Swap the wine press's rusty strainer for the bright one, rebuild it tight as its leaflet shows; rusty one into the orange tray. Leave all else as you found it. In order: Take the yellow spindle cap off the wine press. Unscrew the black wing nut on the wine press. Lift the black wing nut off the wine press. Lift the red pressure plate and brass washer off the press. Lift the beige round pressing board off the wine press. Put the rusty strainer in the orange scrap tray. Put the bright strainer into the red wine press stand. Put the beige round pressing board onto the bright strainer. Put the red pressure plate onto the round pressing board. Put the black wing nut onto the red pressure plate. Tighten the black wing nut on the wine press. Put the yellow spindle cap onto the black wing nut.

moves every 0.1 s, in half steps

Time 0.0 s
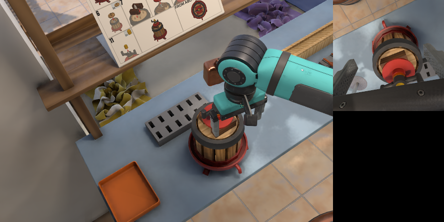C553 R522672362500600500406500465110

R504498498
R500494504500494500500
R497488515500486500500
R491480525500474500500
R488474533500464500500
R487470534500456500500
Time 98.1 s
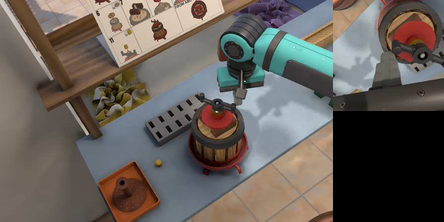C553 R526675383500600500400500492000

R420500405
R387500445
R374500485
R382500538
R404500578
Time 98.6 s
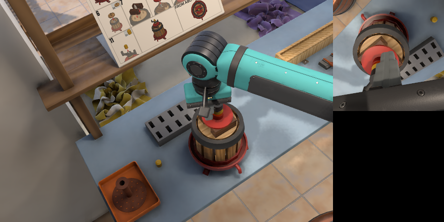C553 R502676375501600500400501492000

R446500611
R489498624
R542498618
R580498600
R612498558
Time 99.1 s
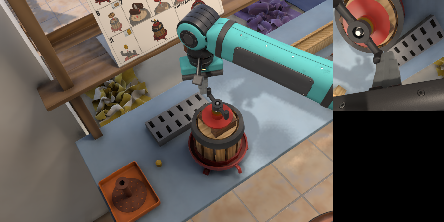C553 R505676398500600499400500492000

R628498516
R623498464
R605498424
R564498391
R524498374
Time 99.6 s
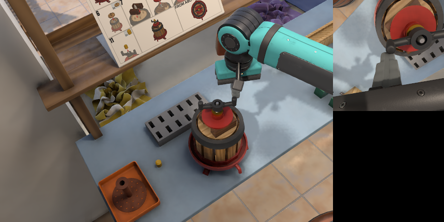C553 R526676388499600500400499492000

R474498378
R433500395
R396500433
R377500473
R377500525
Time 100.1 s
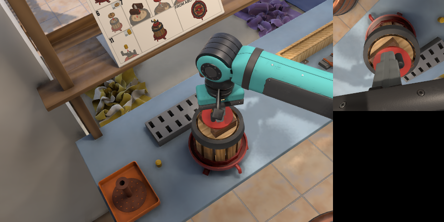C553 R512677371500600501400500492000

R393500566
R433498604
R474498622
R526498622
R568498607
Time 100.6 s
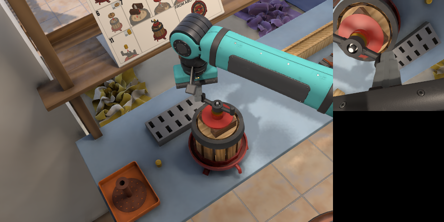C553 R499677393500600500400500492000

R606498571
R625498531
R627498480
R614498437
R578498400
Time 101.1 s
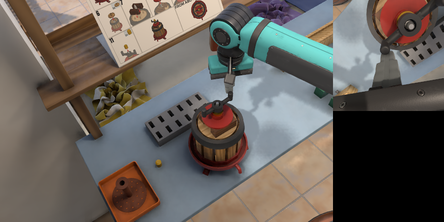C553 R523677394499600500400499492000

R539498377
R485500374
R444500387
R405500424
R385500462
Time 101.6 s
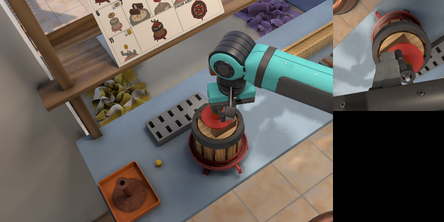C553 R516677372500600501400500492000

R390500502
R412500526
R451498528
R480496518
hold
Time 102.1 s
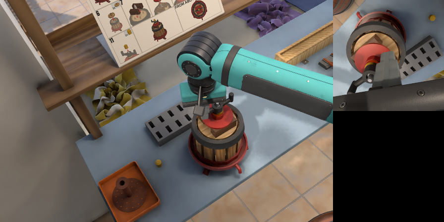C553 R502678376500600500400500492000

hold
hold
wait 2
R487498518
R472498542
R473500580
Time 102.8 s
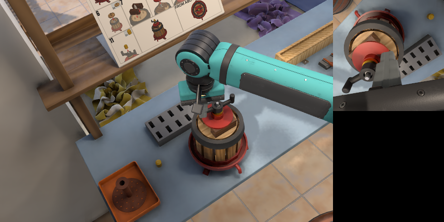C553 R501678377500600500400500492000

R490500605
R532498615
R570498601
R605496566
R624496525
